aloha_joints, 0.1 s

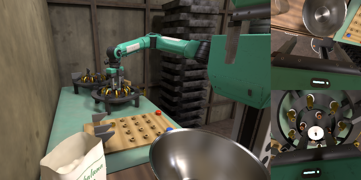R joints 115 67 -122 97 -82 80 86, 569 -462 128, 0 0 -100, -86 -51 0, 44. L joints 137 51 -112 105 122 -98 50, 507 277 377, 0 0 -100, 0 -100 0, 110. Torso joints 572. Base. Camera 828 445 420, -38 -87 -32, -92 40 0
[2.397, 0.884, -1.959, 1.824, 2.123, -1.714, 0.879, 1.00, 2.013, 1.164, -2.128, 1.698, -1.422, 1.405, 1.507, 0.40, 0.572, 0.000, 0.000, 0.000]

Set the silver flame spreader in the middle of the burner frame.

[2.397, 0.883, -1.959, 1.823, 2.123, -1.714, 0.879, 1.00, 2.011, 1.163, -2.129, 1.697, -1.422, 1.404, 1.506, 0.52, 0.571, 0.000, 0.000, 0.000]
